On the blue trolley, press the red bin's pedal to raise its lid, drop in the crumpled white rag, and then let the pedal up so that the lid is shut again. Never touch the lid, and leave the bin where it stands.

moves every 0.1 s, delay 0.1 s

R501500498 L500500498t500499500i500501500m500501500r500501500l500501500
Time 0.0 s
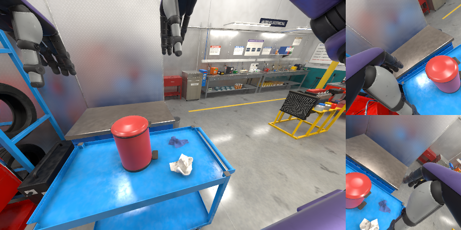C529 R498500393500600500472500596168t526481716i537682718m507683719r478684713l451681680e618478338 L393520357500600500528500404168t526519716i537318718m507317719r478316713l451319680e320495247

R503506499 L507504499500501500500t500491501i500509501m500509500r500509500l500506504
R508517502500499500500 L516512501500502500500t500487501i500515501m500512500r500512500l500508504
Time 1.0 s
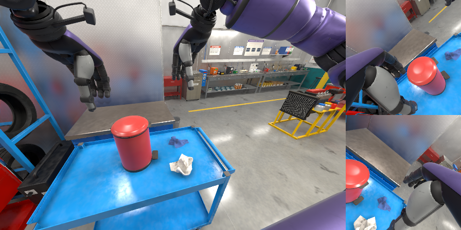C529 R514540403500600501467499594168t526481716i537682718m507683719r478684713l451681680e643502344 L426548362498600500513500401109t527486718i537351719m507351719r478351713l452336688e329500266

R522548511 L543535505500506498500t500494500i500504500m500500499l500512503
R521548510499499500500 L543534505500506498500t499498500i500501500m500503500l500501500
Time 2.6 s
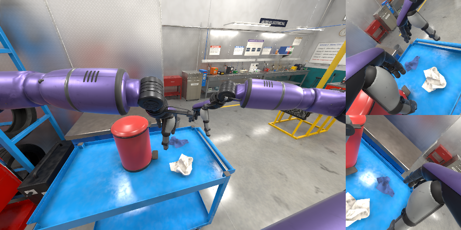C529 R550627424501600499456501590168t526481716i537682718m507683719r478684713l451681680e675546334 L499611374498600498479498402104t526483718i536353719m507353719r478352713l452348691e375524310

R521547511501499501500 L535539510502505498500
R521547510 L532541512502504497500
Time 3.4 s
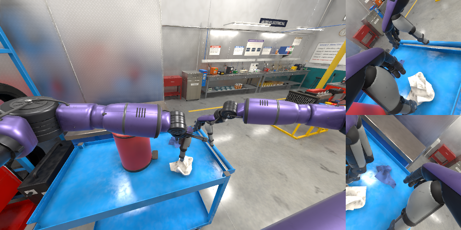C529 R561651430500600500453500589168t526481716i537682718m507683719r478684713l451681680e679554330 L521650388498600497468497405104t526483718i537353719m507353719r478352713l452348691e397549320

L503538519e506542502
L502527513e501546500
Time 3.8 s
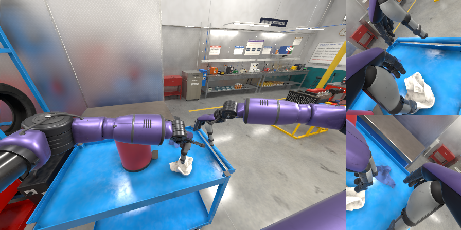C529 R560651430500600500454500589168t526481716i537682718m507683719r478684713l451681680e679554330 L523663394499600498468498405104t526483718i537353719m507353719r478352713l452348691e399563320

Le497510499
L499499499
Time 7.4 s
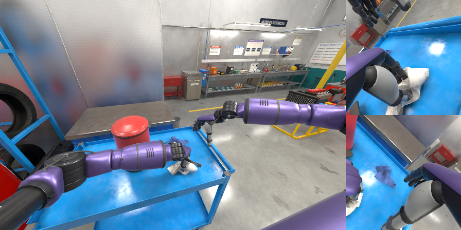C529 R560651430500600500454500589159t580515719i539701710m507698718r478690711l450682679e679554330 L523696395500600500469500405025t527446718i537396720m507392720r478395713l452393691e401599313

Rt542645424i507545465m501566466r494548475l485523482 Lt500493499i500508499m500506499r500505500l500505500
Rt477619429i505527475m501540474r494540473l483532469 Lt500493499i500508499m500506499r500505500l500505500
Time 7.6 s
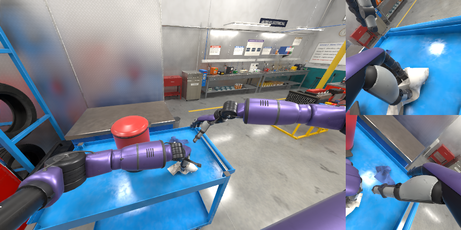C529 R560651430500600500454500589101t638615671i544738685m507746698r474725696l442693672e679554330 L523696395500600500469500405019t526443718i537400720m507396719r478398713l452396691e401599313

Rt461566459i502511488m501518484r496527477 Lt500493499i500508499m500505500r500505500l500505500
Rt486518487i501508491m500508491r498509492l495507492 L500500498i500507499m500504500r500505500l500505500
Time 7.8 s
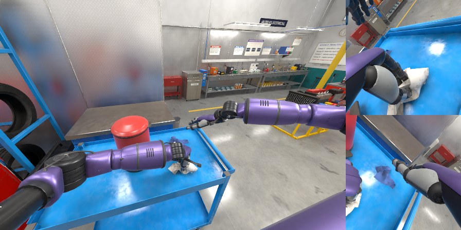C529 R561651430500600500454500589050t607676633i546743679m508761685r470746678l432711655e679554330 L523696395500600500469500405014t526441718i537403720m507400719r478402713l452400691e401599313

Rt496497506i503502497m500481516r500494506l498503497 Lt500499499i499502499m500505500r500505500l500505500
Rt491484521i504482516m500389539r503435536l502476518 Lm500505500r500505500l500505500
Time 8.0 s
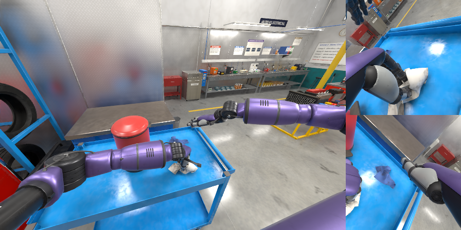C529 R560651430500600500454500589050t606676634i546744678m508759687r470746679l431711655e679554330 L522696395500600500469500405012t526441718i537404720m507402719r478405713l452403691e401599313

Rt476474528i504461528m501320487r509349512l514406527 Lm500505500r500505500l500505500
Rt462468523i503467522m502350407r512336431l527361478 Lm500505500r500506500l500504500
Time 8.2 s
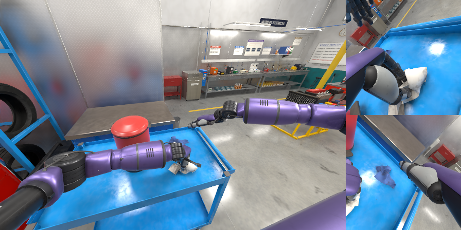C529 R561651430500600499454501589000t592661654i550721698m508635715r474661712l437669680e679554331 L522696395500600500469500405011t526442718i537404720m507405719r478408713l452406691e401599313

Rt466480511i501471514m501433405r509405392l525395422 Lm500506500
Rt479488505l518463422 Lm500506500
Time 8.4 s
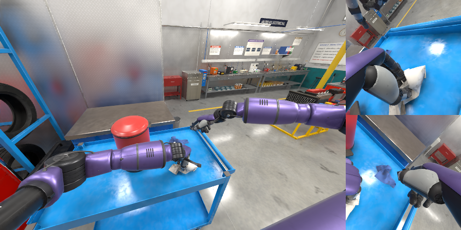C529 R561651430501600499454501589000t564643665i551700709m509569627r483563628l459566633e679554331 L522696395500600500469500405010t526442718i536404720m507408720r478412713l452408691e401599313

Rt494495500m500500488l504499463 Lt500495499i500502499m500501499
Rt500496500m500502491 Lt500493499i500503499m501501498
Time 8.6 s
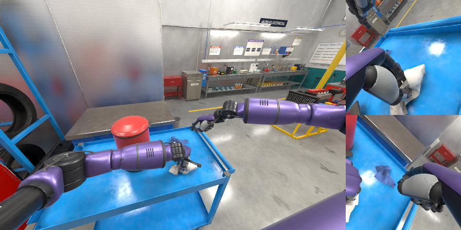C529 R560651430500600500454500589000t557639666i551693712m509568619r483565605l462565599e679554331 L522696395500600500469500405009t526442718i536405719m506409720r478412713l452409691e401599313

Rt500497500r500500498l500501497 Lt501491498i500504499
Rt500498500 Lt502483496i500509498m501505498
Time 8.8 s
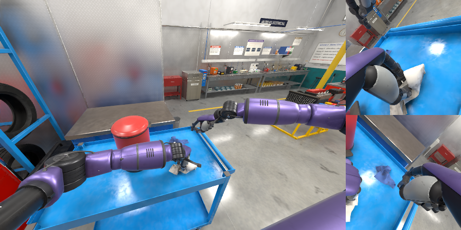C529 R560651430500600500454500589000t558637665i551693712m509570613r483566604l462565596e679554330 L522696395500600500469500405007t526440717i537405719m507408719r478412713l452409691e401599313

Rt499499500 Lt503474492i499514495m500507497
Lt503473491i499515494m500508496
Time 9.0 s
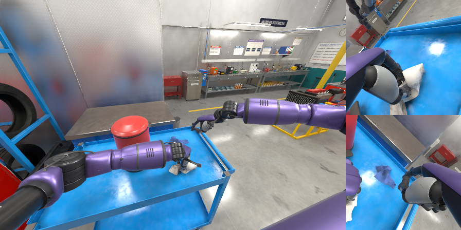C529 R561651430500600500454500589000t558636665i551693712m509570612r483565603l462566596e679554330 L522696395500600500469500405004t526437717i537406720m507408719r478412713l452409691e401599313

Lt503473491m500509496
hold
hold
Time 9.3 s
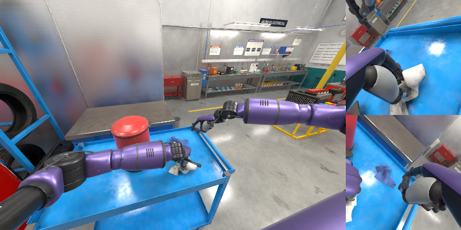C529 R561651430500600500454500589000t557636665i551693712m509570612r483565603l462566596e679554330 L522696395500600500469500405004t526437717i537405719m506409719r478411713l452409691e401599313

L500487498499500501500e503509497
L501472499499501502500e502505498
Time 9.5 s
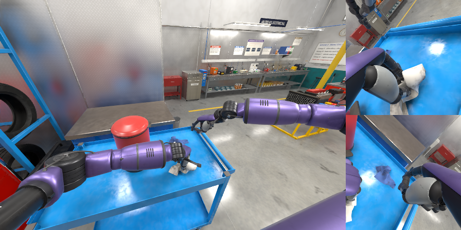C529 R560651430500600500454500589000t557636665i551693712m509570612r483565603l462566596e679554330 L522694394499600500469500405003t526437717i537405719m506409719r478411713l452409691e401601312

L501457499499502502500e502487505
L501447500499503503500i498516494e503473510
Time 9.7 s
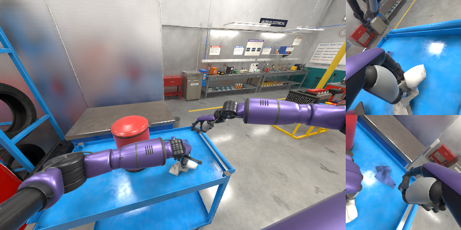C529 R561651430500600500454500589000t557636665i551693712m509570612r483565603l462566596e679554330 L522686394498600500468499405003t526437717i537405719m506409719r478411713l452409691e400598313

L499442501499503504500e504467511
L497443503498503505500e505466510
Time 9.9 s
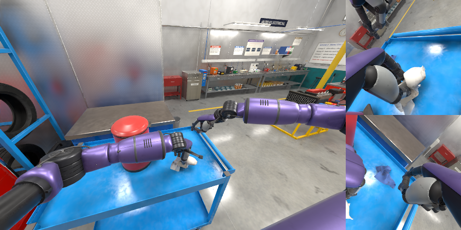C529 R561651430500600500454500589000t557636665i551693712m509570612r483565603l462566596e679554330 L522674395496600500466498406003t526437717i537405720m506409719r478412713l452409691e399591315

L495446505498504504500e504467509
L493451506497504504500e504461509
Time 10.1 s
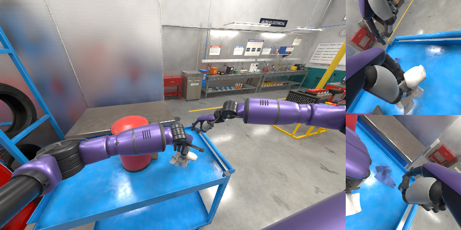C529 R560651430500600500454500589000t557636665i551693712m509570612r483565603l462566596e679554330 L520660396492600499463496407003t526437717i536405720m506409719r478412713l452409691e399584317

L490451508497504505500e505460508
L487447511498504505500e504464506
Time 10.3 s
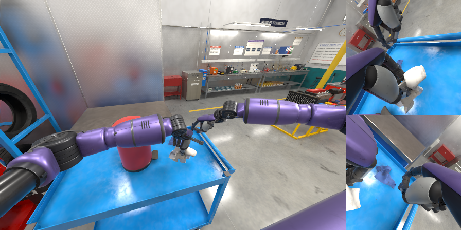C529 R561651430500600500454500589000t557636665i551693712m509570612r483565603l462566596e679554330 L518653398489599497461493408003t526437717i536405720m506409719r478412713l452409691e399574319

L485445512498504505500e504469504
L484446512498504505500e505470503
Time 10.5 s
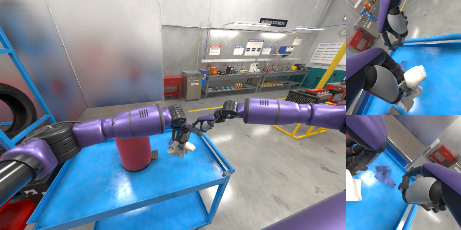C529 R560651430500600500454500589000t557636665i551693712m509570612r483565603l462566596e679554330 L514641401486599497458491410003t526437717i536405720m506409719r478412713l452409691e399566320

L484446512498505505500e508469503
L484447512498505506500e509470502
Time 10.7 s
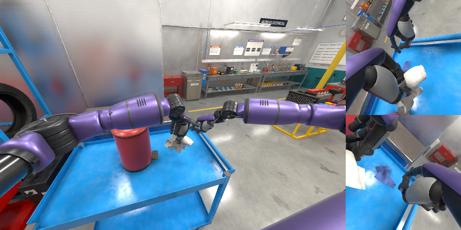C529 R561651430500600500454500589000t557636665i551693712m509570612r483565603l462566596e679554330 L510630403482598495455488412003t526437717i536405720m506409719r478412713l452409691e399559320

L484447512499504506500e511472501
L484449511499504505500e512473501
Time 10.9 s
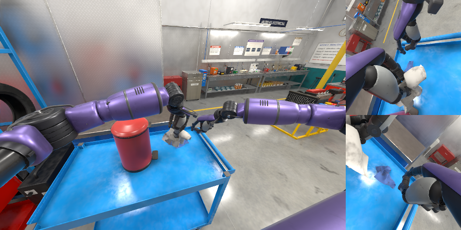C529 R561650430500600500454500589000t557636665i551693712m509570612r483565603l462566596e679554330 L506618406477597495452484413003t526437717i536405719m506409719r478412713l452409691e401551320

R494500496 L484449512499505505500e512456498
R483501492 L484447512499504506500e515449495
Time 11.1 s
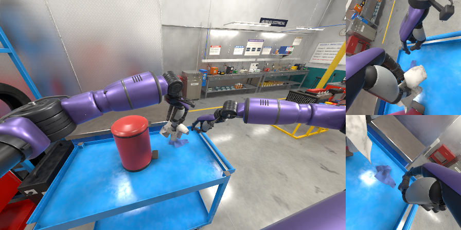C529 R560651430500600500454500589000t557636665i551693712m509570612r483565603l462566596e679554331 L503608409474596494449481416003t526437717i536405719m506409719r478412713l452409691e402541320

R472506485 L483447511499504505500e517464496
R461507482 L484447511500504505500e518469495
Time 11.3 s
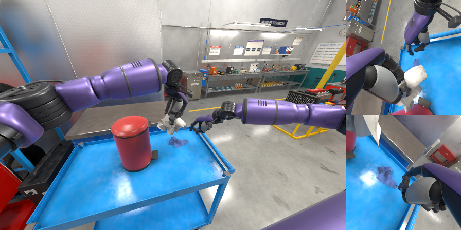C529 R554652427500600500454500589000t557636665i551693712m509570612r483565603l462566596e676554333 L499596412469595493447477418003t526437717i536405719m506409719r478412713l452409691e404531318

R454508479 L482449512500504505500e521468494
R451509477 L483448512500504505500e526473494
